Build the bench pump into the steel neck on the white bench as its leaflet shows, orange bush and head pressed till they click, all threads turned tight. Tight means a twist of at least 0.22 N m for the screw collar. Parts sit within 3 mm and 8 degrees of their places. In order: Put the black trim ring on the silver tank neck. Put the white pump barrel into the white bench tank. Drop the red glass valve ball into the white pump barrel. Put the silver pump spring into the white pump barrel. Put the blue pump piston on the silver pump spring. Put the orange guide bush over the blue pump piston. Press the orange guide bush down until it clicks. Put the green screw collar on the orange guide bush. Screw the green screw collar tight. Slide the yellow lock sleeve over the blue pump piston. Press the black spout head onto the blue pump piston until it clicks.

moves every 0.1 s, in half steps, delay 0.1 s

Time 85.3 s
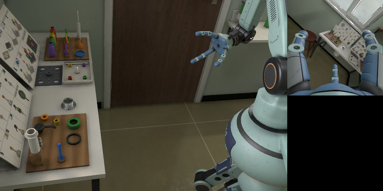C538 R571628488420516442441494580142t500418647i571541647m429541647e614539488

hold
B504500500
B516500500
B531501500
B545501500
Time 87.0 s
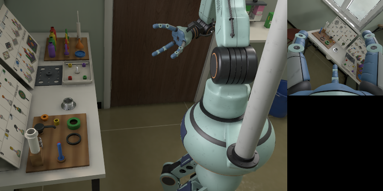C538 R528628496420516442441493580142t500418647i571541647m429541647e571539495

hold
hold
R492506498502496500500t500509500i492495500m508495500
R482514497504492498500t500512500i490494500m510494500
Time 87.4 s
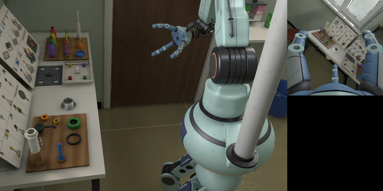C538 R528628495421516441440493580142t500421647i569540647m431540647e570539496

R464526497508484496500t500511500i491495500m509495500
R450536492510478496500t500508499i491495499m509495499
R434546488514472494500t500506500i491495500m509495500
R427552483516468495500t500505500i491495500m509495500
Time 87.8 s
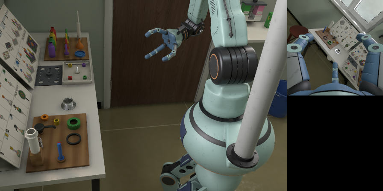C538 R518636493431523431428489568113t500434647i555532647m445532647e560543497

R421554477518466497500t500506500i490494500m510494500
R419554473518468499500t500507500i490494500m510494500
R419554469518468499500t500508500i490495500m510495500
R417552463518468501500t500508500i496498500m504498500
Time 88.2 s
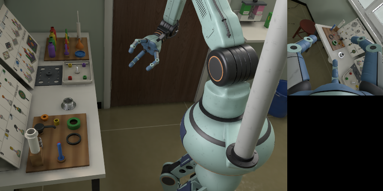C538 R501648487451534419413483546090t500442647i544525647m456525647e543551496

R418552455518468503500t500508500i497498500m503498500
R416552451520468505500t500508500
R416550445520468505500t500508500i483490497m517490497
R420546441518470505500t500503500i499499500m501499500
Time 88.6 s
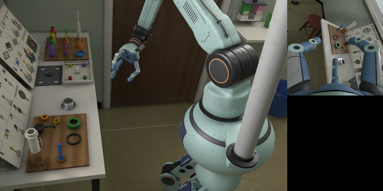C538 R481661474474545415404475516068t500453647i534520646m466520646e526558490

R422544437516470507500t500501500
R426542435516472509500i507504501m493504501
R426540429516472511500
R431538424514474510500
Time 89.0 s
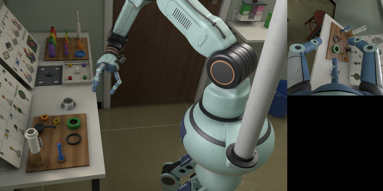C538 R467669461488553416405469494076t500453647i540523647m460523647e512565480

R435536420514474510500
R437536418514474510500
R441538416512474510500
R449544422510478510500
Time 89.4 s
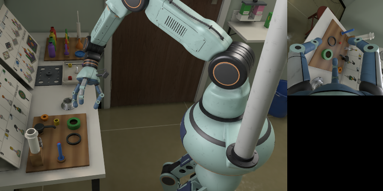C538 R454677443501560420411464472077t500453647i540523647m460523647e501571467

R464558445508486508500
R481566471504492506500
R492556488
R498536498
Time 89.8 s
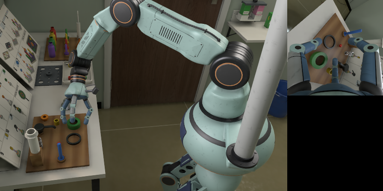C538 R449690435504563422415461464077t500453647i540523647m460523647e495581462

R502516502
R502506502
hold
R500500500
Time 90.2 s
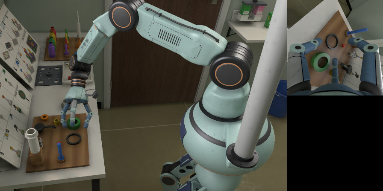C538 R449692435504563422415461464077t500453647i540523647m460523647e495583463

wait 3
R500502492
R501504482
R503506468
R503510458
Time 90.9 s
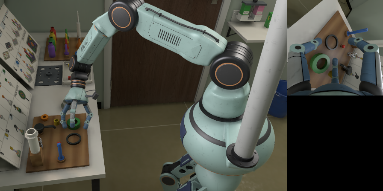C538 R449693432504563422415461464077t500453647i540523647m460523647e494583461

R501512458
R501512468
R501512478
R500512486
